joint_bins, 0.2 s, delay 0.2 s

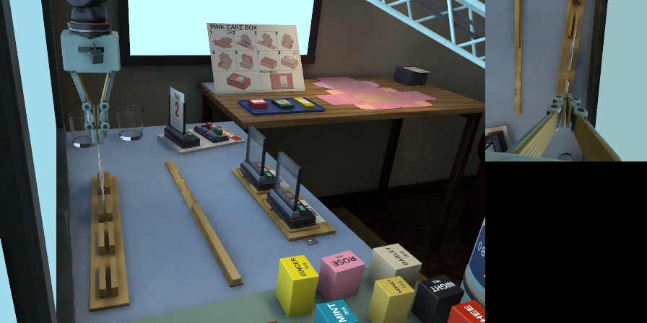R joints 13 61 48 0 71 -117, 1053 -229 1018, 0 0 -100, 97 25 0, 0. Torso joints 163. Base. Camera 771 753 1402, -7 -91 -41, -100 5 7

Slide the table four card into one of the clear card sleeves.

128 110 148 128 126 127 1 128 128 128 128
